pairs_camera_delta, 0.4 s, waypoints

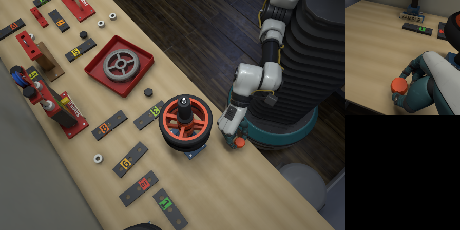R 223 88 791, 39 67 63, -78 61 -17, 16, tips 15 25 124, 16 68 125, 7 43 67, -10 40 58, -21 40 53. Base. Camera 1626, -8 -36 -93

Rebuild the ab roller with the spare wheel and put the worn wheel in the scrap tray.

position x=-24 y=-67 z=-149 rotation rx=-0.5 ry=-2.1 rz=-4.6 grip=-14 thumb thumb_x=+2 thumb_y=+21 thumb_z=-6 index index_x=+2 index_y=-20 index_z=-6 middle middle_x=+0 middle_y=+1 middle_z=-4 ring ring_x=-1 ring_y=+2 ring_z=-2 little little_x=+0 little_y=+2 little_z=-3 | base forward=+0 left=+0 turn_left=+0.0
